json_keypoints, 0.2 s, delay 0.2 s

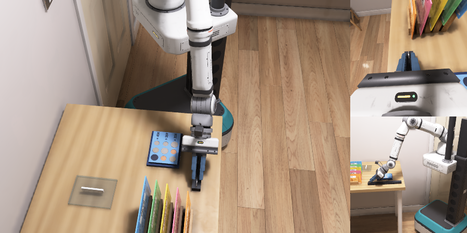R 320 650 42, 46 62 -64, 81 -59 0, 12. Base. Camera 699 1153 1123, -32 -54 -78, -86 51 0
{"arm": {"points": [265.8, 576.3, 119.0, 307.4, 660.0, 41.9, 333.4, 640.8, 42.0]}, "base": [0.0, 0.0, 0.000]}

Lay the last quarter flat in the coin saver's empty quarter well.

{"arm": {"points": [267.2, 577.1, 115.5, 313.7, 657.5, 38.8, 330.1, 645.5, 38.8]}}
